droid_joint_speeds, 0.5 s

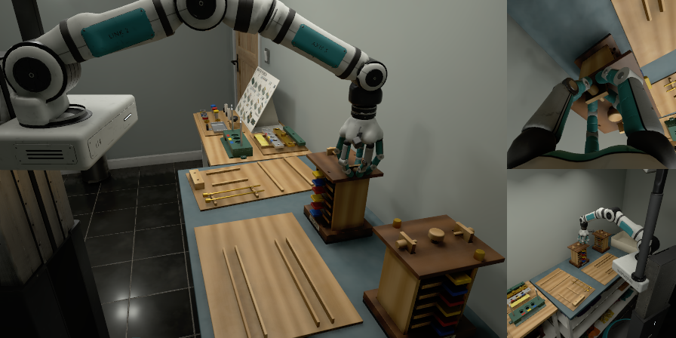R joints -9 64 54 2 60 -99, 770 116 228, 3 3 -100, -28 96 2, 28, tips 0 -12 149, 23 -8 147, 16 23 146, -14 23 147, -23 -7 147. Torso joints 927. Base. Camera 520 -747 647, -3 90 -44, 100 3 -1

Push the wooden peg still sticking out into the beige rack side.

[0.00, 0.00, 0.00, 0.00, 0.00, 0.00, 0.72, 0.000, -0.073, 0.009, 0.002, 0.001, 0.000, 0.003, 0.015, 0.006, -0.011, 0.032, 0.009, 0.000, 0.000, 0.000, 0.000, 0.000, 0.000, 0.000]
